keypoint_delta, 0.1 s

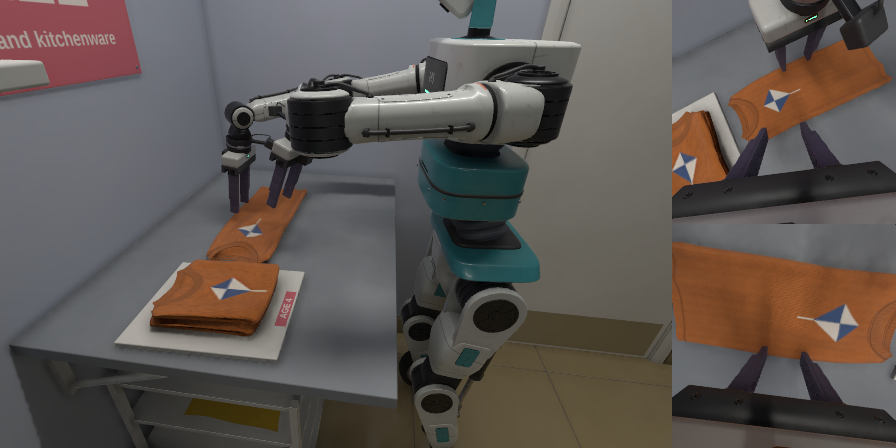R -281 452 930, -12 99 2, -16 0 -99, 60. L -139 374 808, -33 94 12, 43 4 90, 60. Base. Camera 503, 1 49 87, 100 -1 0

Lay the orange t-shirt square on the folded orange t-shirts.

R500504500 L504513536489498498506501492
